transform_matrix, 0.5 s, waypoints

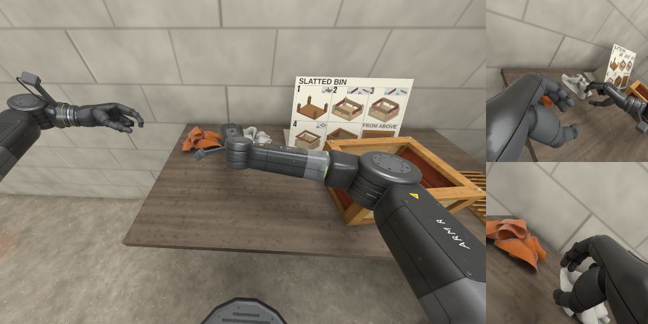R 653 95 84, 51 13 -85, 82 21 52, 36, tips 15 21 124, 23 72 125, 6 72 126, -10 40 66, -21 39 59. L 576 365 201, -27 -88 -40, -96 29 0, 27, tips 15 -26 125, 24 -68 125, 6 -68 125, -10 -40 66, -21 -39 60. Base. Head 3 35. Camera 163 7 469, 71 4 -70, 5 -100 -1
right matrix: -0.248 0.824 0.509 0.653 0.969 0.213 0.126 0.095 -0.004 0.524 -0.851 0.084; gripper: 0.036; thumb: 0.015 0.021 0.124; index: 0.023 0.072 0.125; middle: 0.006 0.072 0.126; ring: -0.010 0.040 0.066; little: -0.021 0.039 0.059
left matrix: -0.118 -0.957 -0.266 0.576 -0.386 0.292 -0.875 0.365 0.915 -0.001 -0.404 0.201; gripper: 0.027; thumb: 0.015 -0.026 0.125; index: 0.024 -0.068 0.125; middle: 0.006 -0.068 0.125; ring: -0.010 -0.040 0.066; little: -0.021 -0.039 0.060
base: 0.000 0.000 0.000
head: 0.050 0.618

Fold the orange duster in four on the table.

right matrix: -0.248 0.800 0.546 0.701 0.969 0.208 0.136 0.146 -0.005 0.563 -0.826 0.042
left matrix: -0.119 -0.956 -0.267 0.576 -0.388 0.292 -0.874 0.365 0.914 0.000 -0.405 0.200; index: 0.024 -0.068 0.126; middle: 0.006 -0.068 0.126; ring: -0.010 -0.041 0.066
head: 0.052 0.617
